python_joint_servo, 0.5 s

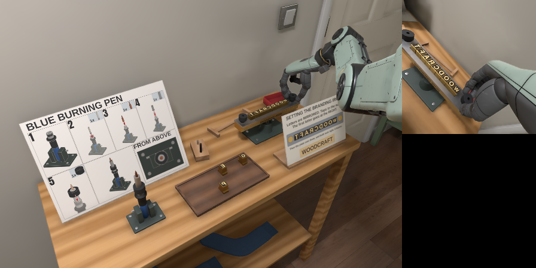R joints 31 50 41 34 -75 -67, 758 -267 940, 0 0 -100, 85 53 0, 23, tips 20 34 149, 31 76 150, 8 77 150, -13 48 80. Torso joints 716. Base. Camera -63 294 1532, 75 -19 -63, -26 -96 -2
arm.servo_j([0.538, 0.878, 0.711, 0.589, -1.303, -1.169])
arm.gripper.move(0.023)
arm.move_thumb(0.020, 0.034, 0.149)
arm.move_index(0.031, 0.076, 0.150)
arm.move_middle(0.008, 0.077, 0.150)
arm.move_ring(-0.013, 0.048, 0.080)
torso.move(0.716)
base.move(0.000, 0.000, 0.000)

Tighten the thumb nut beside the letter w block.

arm.servo_j([0.532, 0.824, 0.817, 0.553, -1.291, -1.051])
arm.gripper.move(0.003)
arm.move_thumb(0.023, 0.068, 0.136)
arm.move_index(0.028, 0.059, 0.145)
arm.move_middle(0.007, 0.061, 0.143)
arm.move_ring(-0.013, 0.048, 0.076)
